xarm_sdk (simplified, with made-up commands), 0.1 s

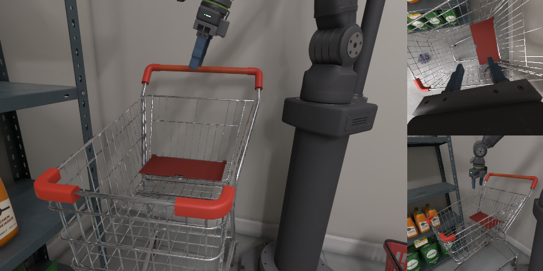R 459 -87 956, 18 -28 -94, -63 -77 11, 56. Camera 749 436 955, -50 -81 -31, -86 51 3
arm.set_servo_cartesian([459.0, -86.7, 956.4, 173.6, -18.1, -37.4])
arm.set_gripper_position(431)

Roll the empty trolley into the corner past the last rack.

arm.set_servo_cartesian([491.4, -46.8, 940.6, 174.8, -18.3, -37.2])
